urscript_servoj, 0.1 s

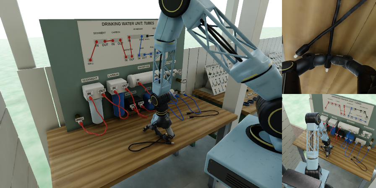R joints -21 41 -15 130 17 11 -12, 537 30 7, 1 -12 -99, 100 8 0, 8, tips 0 -18 157, 30 126 155, 0 13 159, -30 127 155. Torso joints 534. Base. Camera 8 627 636, 71 -58 -39, -64 -76 -3
servoj([-0.3639, 0.7177, -0.2634, 2.2688, 0.2960, 0.1866, -0.2075])
rq_move(241)
set_thumb([0.000, -0.018, 0.157])
set_index([0.030, 0.126, 0.155])
set_middle([0.000, 0.013, 0.159])
set_ring([-0.030, 0.127, 0.155])
set_torso([0.534])
set_base([0.000, 0.000, 0.0000])

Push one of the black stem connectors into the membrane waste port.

servoj([-0.3994, 0.6218, -0.3045, 2.2987, 0.2376, 0.2465, -0.2386])
rq_move(255)
set_thumb([0.000, -0.003, 0.149])
set_index([0.030, 0.126, 0.156])
set_middle([0.000, -0.011, 0.144])
